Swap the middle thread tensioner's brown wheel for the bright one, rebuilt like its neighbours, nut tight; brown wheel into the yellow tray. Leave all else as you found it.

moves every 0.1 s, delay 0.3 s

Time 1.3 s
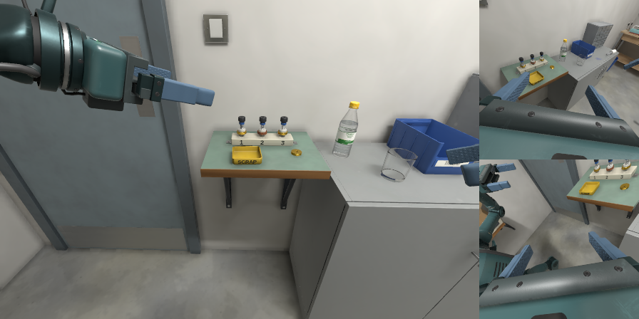C531 R562535302426551544562526574110e632545221 L478519330567534566567510426110e386550287 E501531

hold
R500498500 L500498500
R500494500e500494500 L500494500e500494500
R500488500e500487499 L500488500e500487500
R500482500e500482501 L500482500e500482500
R500477500e500481503 L500477500e501479501
R500475500e500479503 L500475500e501477502
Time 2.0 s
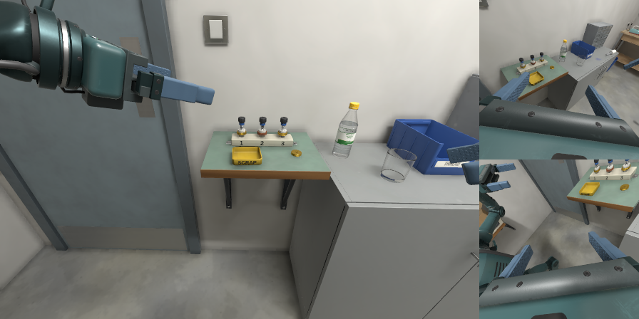C531 R562535302426551544562526574110e632546221 L478518330567534566567510426110e386551287 E501531

R500479500e500481501 L500479500e501480501
R500485500e500484500 L500485500e500484500
R500486500e500485499 L500487500e500486499
R500483500e500483499 L500483500e500483500
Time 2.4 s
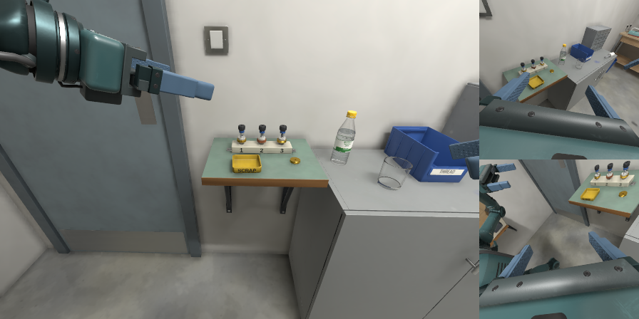C531 R562533302426551544562526574110e632545222 L478516330567534566567510427110e386550287 E501531

R500482500e500481500 L500481500e500481500
R500482500e500482500 L500482500e500482500
R500482500e500482500 L500483500e500483500
R500482500e500482499 L500482500e500482500
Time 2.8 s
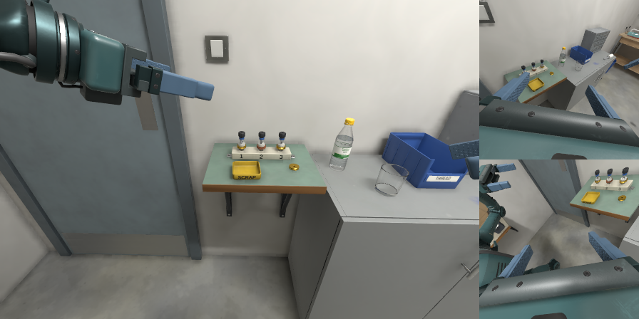C531 R562533302426551544562526574110e632545222 L478517330567534566567510427110e386550287 E501531

R500482500e500482500 L500481500e500481500
R500482500e500483500 L500482500e500482500
R500483500e500483500 L500483500e500483500
R500484500e500484499 L500484500e500484500
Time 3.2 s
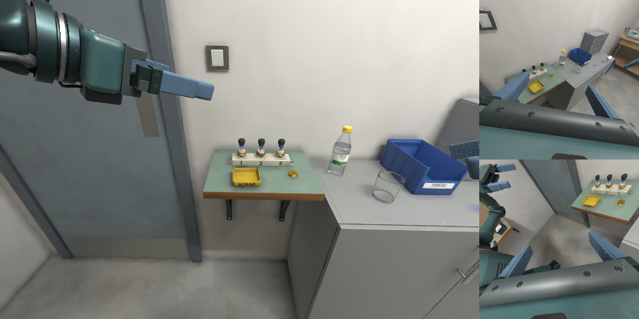C531 R562533302426551544562526574110e632545222 L478517330567534566567510427110e386550287 E501531

R500484500e500484500 L500484500e500484500
R500484500e500485500 L500485500e500485499
R500483500e500482500 L500483500e500483500
R500483500e500480498 L500482500e499482499
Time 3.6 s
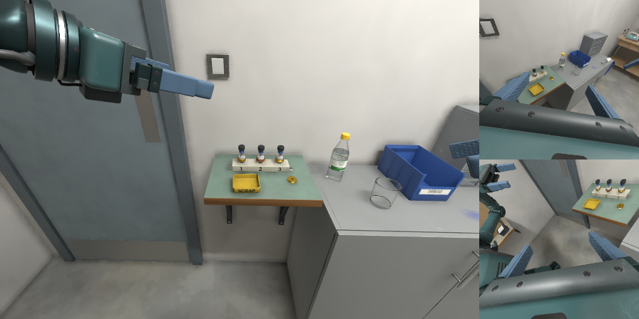C531 R562533302426551544562526574110e632545222 L478516330567534566567510427110e386549287 E501531

R500486500e499480495 L500486500e498483498
R500492500e499487496 L500492500e498489497
Le499497499
hold
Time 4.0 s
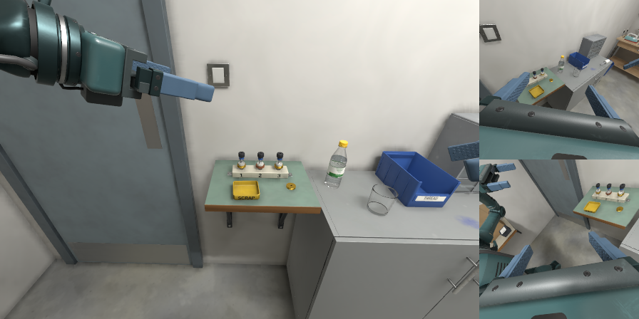C531 R562534302426551544562526574110e632546222 L478517330567534566567510426110e386550287 E501531

hold
R500499500
hold
B502501500
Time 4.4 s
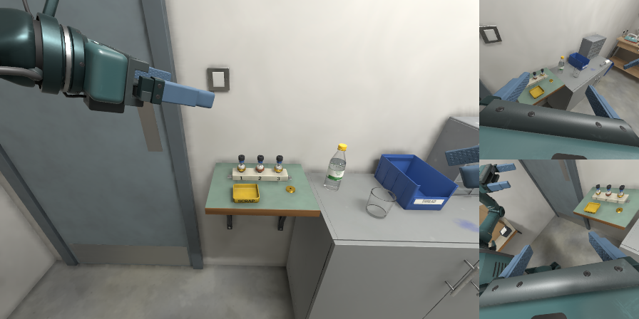C531 R562536302426551544562526574110e632545221 L478519330567534566567510426110e386551287 E501531

B509503500
B519506500
B529509500
B539512500
B547515500
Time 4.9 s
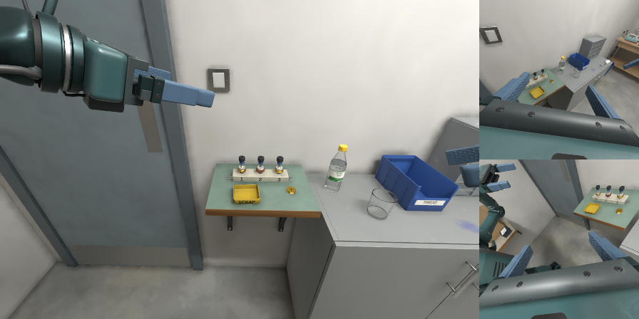C531 R562535302426551544562526574110e632545220 L478519330567534566567510427110e386551286 E501531

B554517500
B560519500
B563520500
B564520501
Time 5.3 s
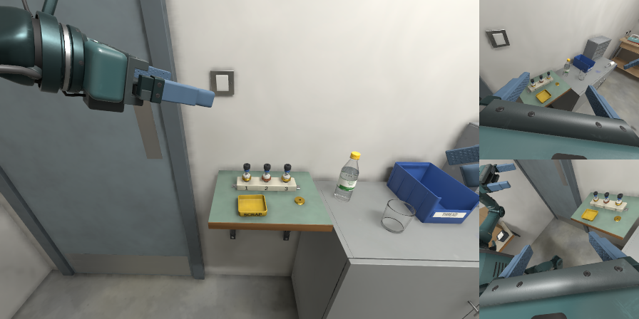C531 R562535302426551544562526574110e633545218 L478519330567534566567510427110e387550284 E501531

B564520501
B562520500
B559519500
B553517500
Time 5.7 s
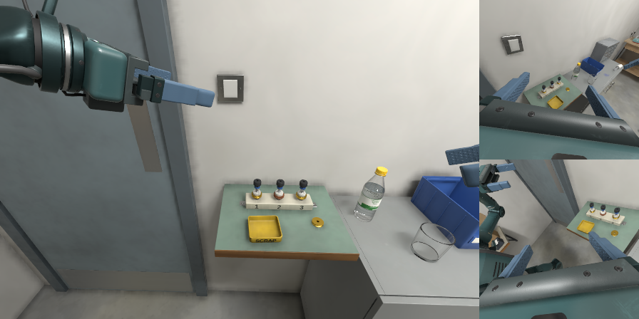C531 R562535302426551544562526574110e633545217 L478519330567534566567510427110e387550283 E501531

B546514500
B538512500
B528509500
B518506500
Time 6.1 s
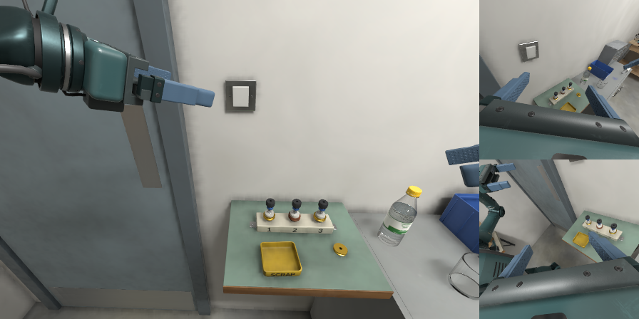C531 R562535302426551544562526574110e633545218 L478519330567534566567510426110e387550284 E501531

B508502500
hold
hold
hold
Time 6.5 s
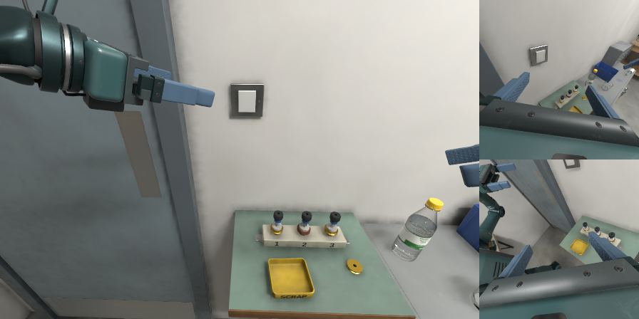C531 R562535302426551544562526574110e633545220 L478519330567534566567510426110e386550286 E501531

hold
hold
hold
E499501
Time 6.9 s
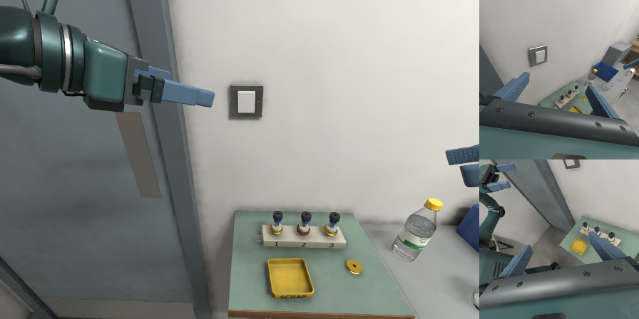C531 R562535302426551544562526574110e632545221 L478519330567534566567510426110e386550287 E501531

E483511
E455530
E424550
E406562
E409560
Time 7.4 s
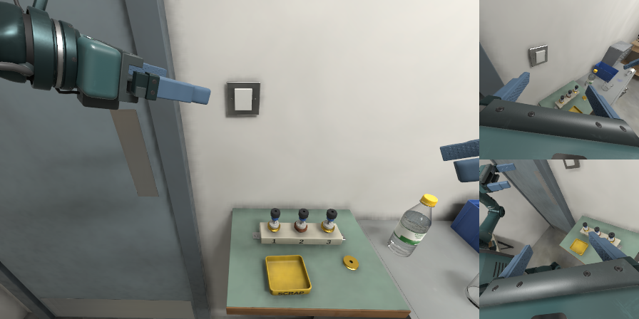C532 R559535304425551541560526576110e632544225 L475518329565534568569510429110e384550283 E499532

E434543
hold
hold
hold
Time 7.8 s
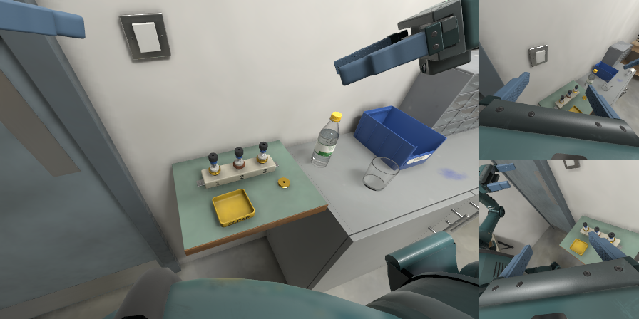C546 R527530323415551512529526592110e624539275 L440513316536534587590510458110e371545241 E478546

hold
hold
hold
R496503504497502499460
R491507508493504497460
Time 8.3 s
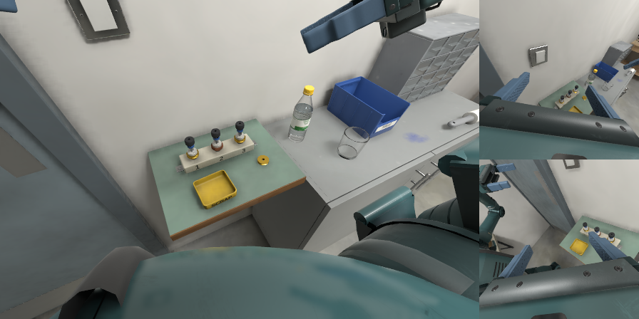C549 R519528326414551505521526594110e620538286 L433512311529534590594510466110e371543230 E473549

R486511513489507495460
R483514516486509494460
R482515516485509494460
R482515516485509494461
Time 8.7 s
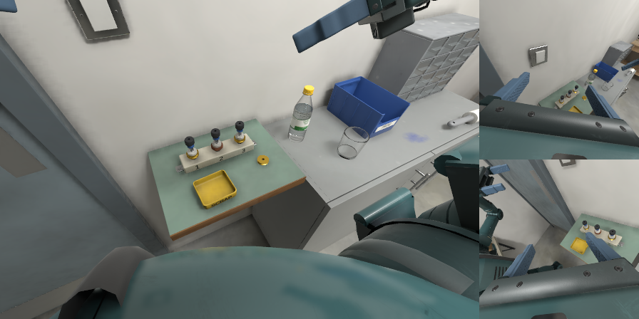C549 R517530328416554504525532591095e619537289 L433512311529534590594510466110e371543230 E473549

R482515516485510494500
R482516516486511494500
R483516515486512493500
R484516515486512493500
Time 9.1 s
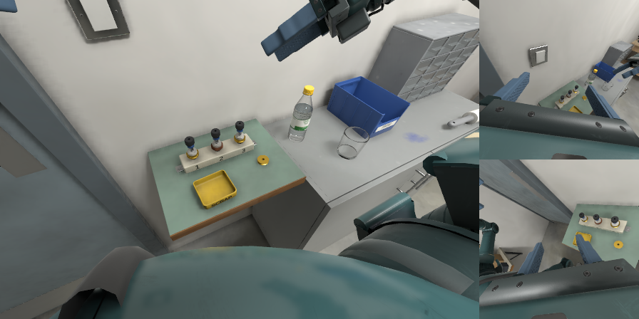C549 R509537335422563502541548578059e612536301 L433512311529534590594510466110e371543230 E473549

R485516514487511493500
R486516514487511493500
R486516513488513492500
R486516513489514492500
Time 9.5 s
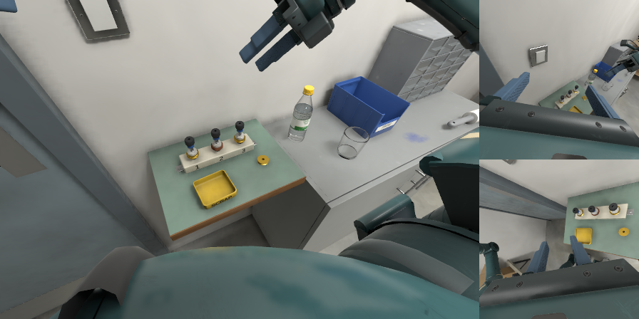C549 R502544341430571500558557558042e604536312 L433512311529534590594510466110e371543230 E473549

R487516512489513492500
R488517512489513493500
R489517511489514492500
R489517510490514492500e481495512
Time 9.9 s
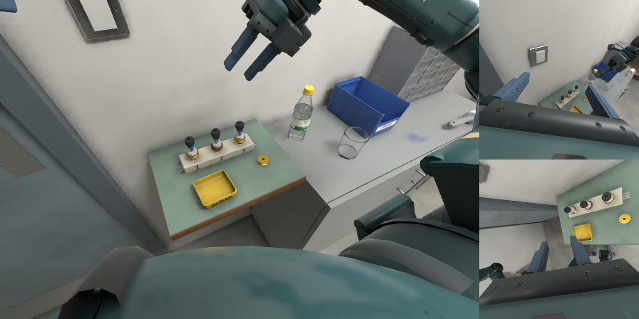C549 R496551347439579499574558536042e595536321 L433512311529534590594510466110e371543230 E473549

R489516510491514492500
R490516511492515492500
R491518510492515492500
R491518509492515492500
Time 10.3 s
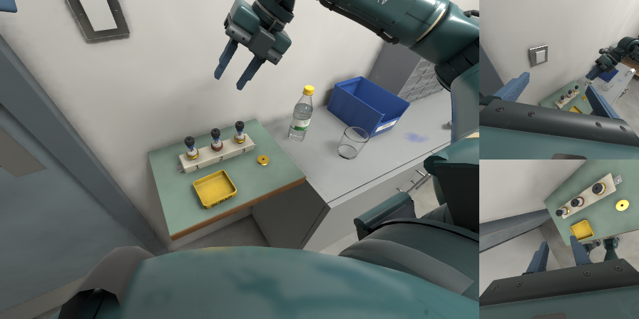C549 R491559351448586498585552511042e587535327 L433512311529534590594510466110e371543230 E473549

R491518508492515491500
R492518508493515491500
R493517508495516492500
R494518508496516491500
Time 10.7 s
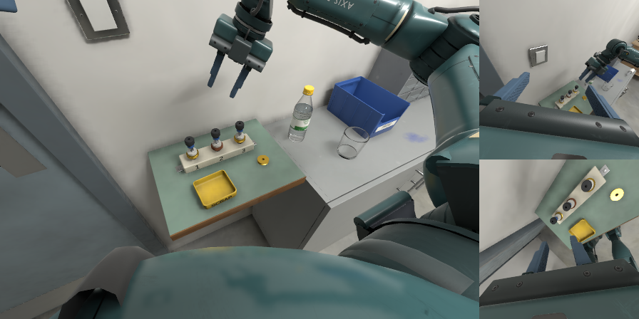C549 R487566356459591497590540485042e579534331 L433512311529534590594510466110e371543230 E473549

R494518508496516491500
R494519507495516491500
R495519506496517491500
R495519505497517491500
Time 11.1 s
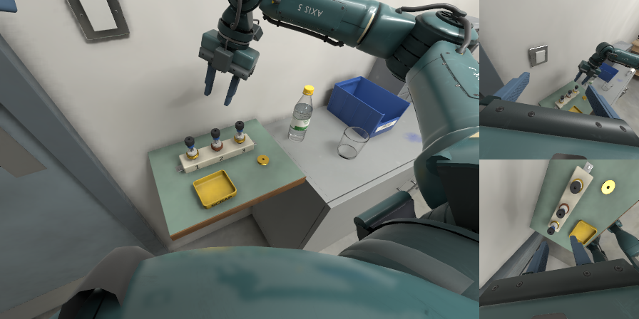C549 R484574359472596498589525461042e570534334 L433512311529534590594510466110e371543230 E473549

R496519505499517492500
R496519506500516492500
R497518506500516491500
R497517505499516492500
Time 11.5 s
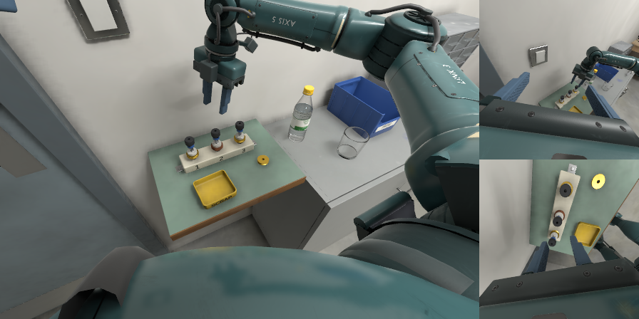C549 R482582362485599498579511439042e561534337 L433512311529534590594510466110e371543230 E473549

R498514503500513494500
R498510502500509496500
R499505501500504497500
hold
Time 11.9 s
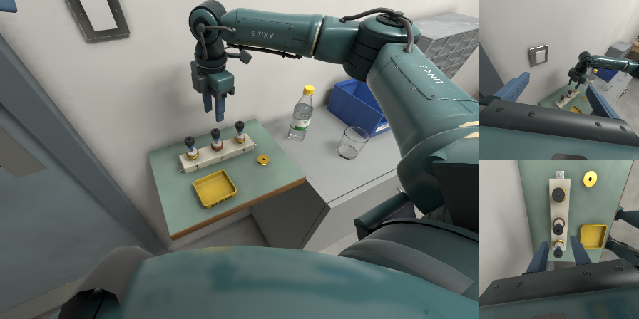C549 R481590364497600500563502422042e554535338 L433512311529534590594510466110e371543230 E473549

hold
hold
hold
hold
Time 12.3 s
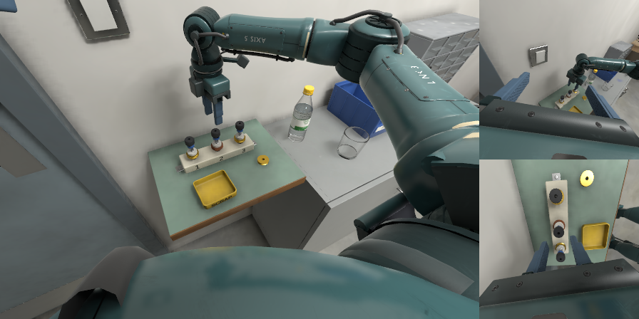C549 R481592364500600500559500419042e550536338 L433512311529534590594510466110e371543230 E473549

hold
R500511500
R500522501
R500528501
R499526501e498509500
R499523500e498507500
R500518500500500501500
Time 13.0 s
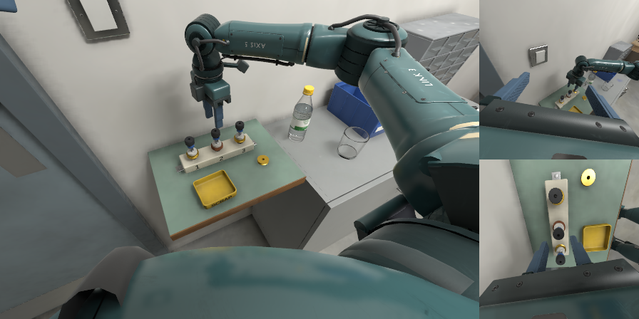C549 R481596364500600500559500419042e550538338 L433512311529534590594510466110e371543231 E473549

R501511500
hold
hold
hold
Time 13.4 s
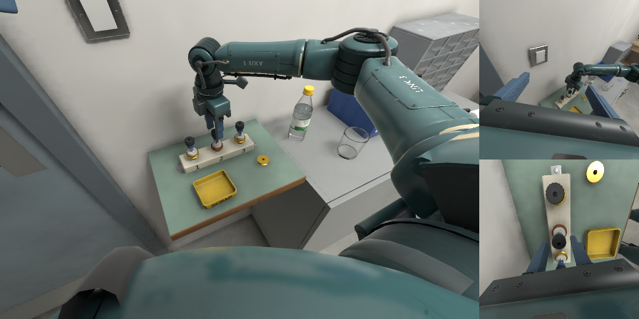C549 R481606364500600500559500419042e550542338 L433512311529534590594510466110e371543230 E473549

hold
R500500500500500500473
hold
hold
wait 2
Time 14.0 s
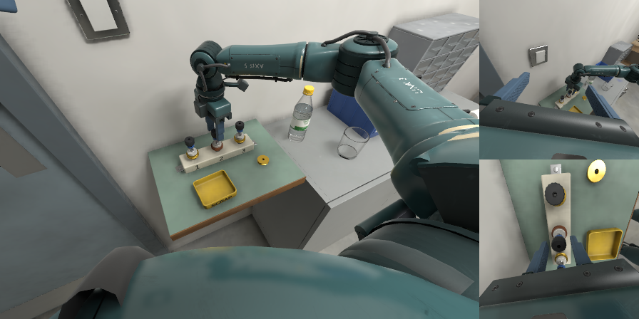C549 R481607364500600500559500419041e550542338 L433512311529534590594510466110e371543230 E473549

hold
R500500500500488500500
R500500500500468499500
R500500500501452499500
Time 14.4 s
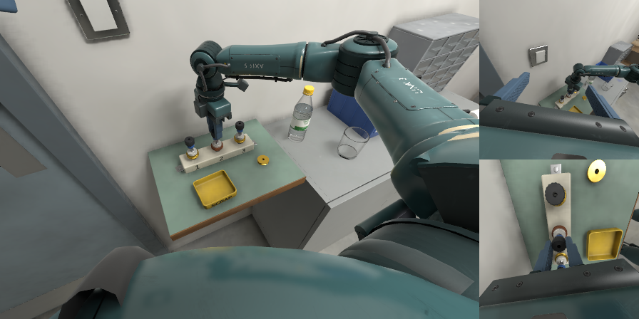C549 R481607364500600500559500419025e550542338 L433512311529534590594510466110e371543230 E473549

R500500500501447499500
R500500500501446499500
R500500500501446499500
R500500500501447499500
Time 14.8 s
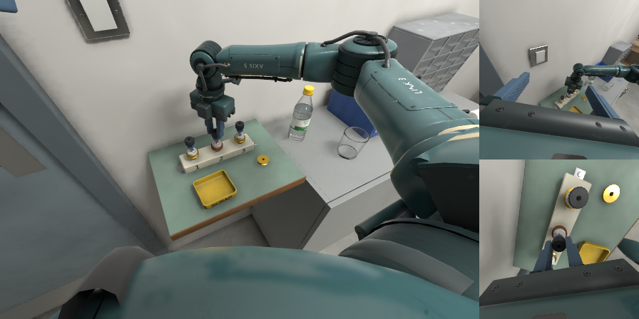C549 R481607364500600500591500458025e550542338 L433512311529534590594510466110e371543230 E473549

R499500500501447499500
R499500500501446499500
R499500500501446499500
R499500500501446499500
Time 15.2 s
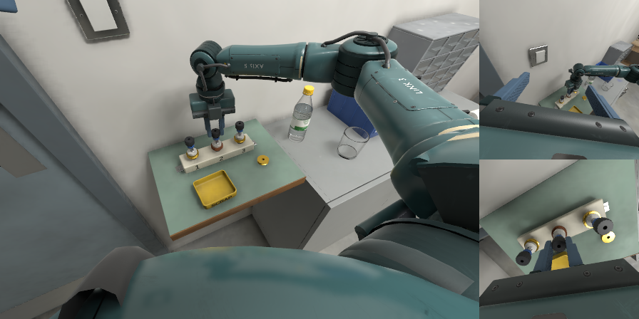C549 R481607364500600500594500534025e550542338 L433512311529534590594510466110e371543230 E473549

R499500500501447499500
R499500500501447499500e499497500
R499500499501446499500
R499500499502446498500
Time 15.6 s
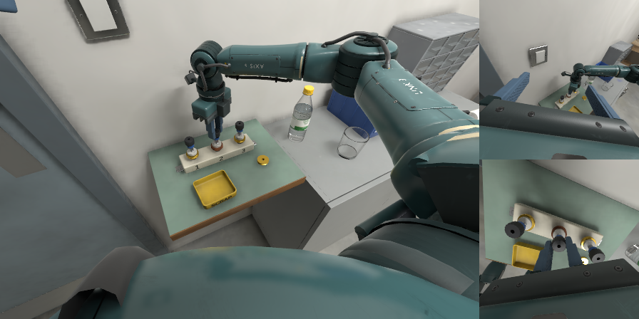C549 R481607364499600500541501591025e550543338 L433512311529534590594510466110e371543230 E473549

R499500499502446499500
R499500499501446499500
R499500499501446499500
R499500499501446499500
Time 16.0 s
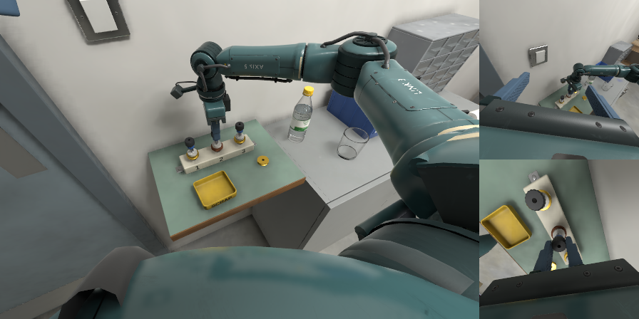C549 R481608364500600499465501594025e550543338 L433513311529534590594510466110e371544230 E473549

R499500499501447500500
R499500499501447500500
R499500499501446500500
R499500499501446499500
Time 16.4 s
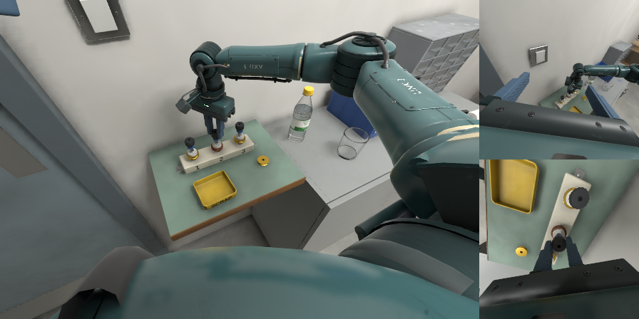C549 R481608364500600500409500540025e550543338 L433513311529534590594510466110e371544230 E473549

R499500499501446499500
R500500499500446499500
R500500499500446499500
R500500499501458499500
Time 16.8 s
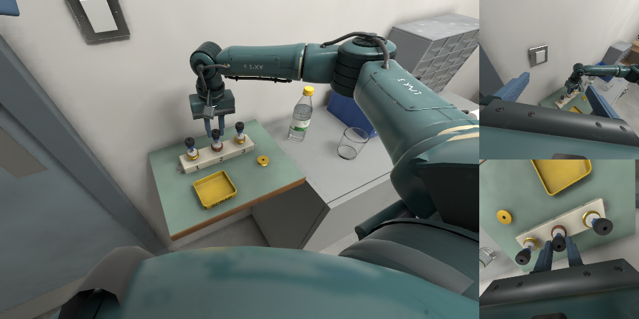C549 R481608365500600500407500464025e550543338 L433513311529534590594510466110e371544230 E473549

R500500499501479499500
hold
hold
R500500499500501499510
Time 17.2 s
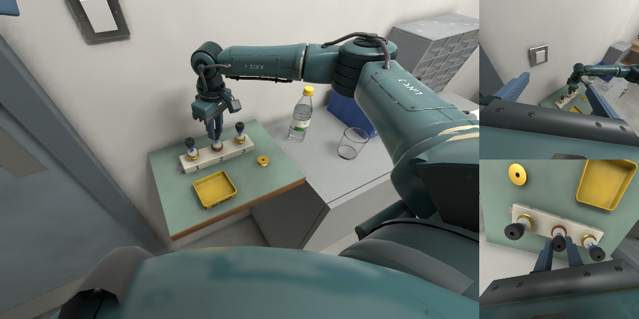C549 R481608364499600500449499414025e550543338 L433513311529534590594510466110e371544230 E473549

R500500499500501499509
hold
hold
R500500500501504500500
